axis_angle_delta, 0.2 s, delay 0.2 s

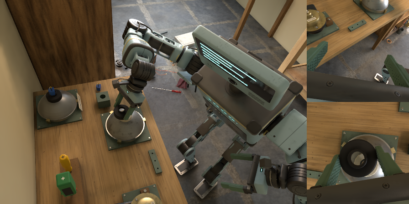R 517 -250 1010, 47 -1 -88, -3 -100 0, 66. L 376 199 1062, 34 -73 -60, -92 -39 -5, 110. Base. Camera 829 242 1807, -44 -44 -78, -78 62 9

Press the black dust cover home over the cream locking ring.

right position: -1.1 -0.4 -0.2; rotation: 0.39 0.90 -0.17 0.1; gripper: 5.6
left position: 0.0 0.0 0.0
